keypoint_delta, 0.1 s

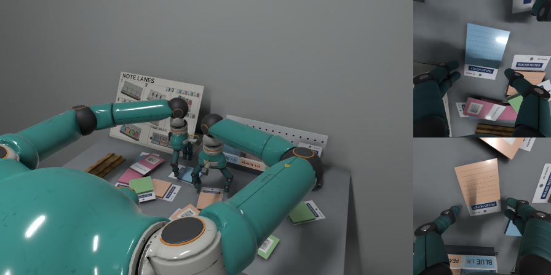R 13 644 702, -1 100 0, -96 -1 29, 82, tips 0 -50 146, 12 50 147, -12 49 147. L -97 645 820, 1 100 1, -34 1 -94, 81, tips 0 50 145, 12 -49 147, -12 -48 147. Base. Camera 690, 0 54 84, 100 1 0

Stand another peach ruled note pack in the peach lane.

R499516501504500498495500500t500500500i500500500m500500500 L499515501499500494500500504t500500500i500500500m500500500 B500500500
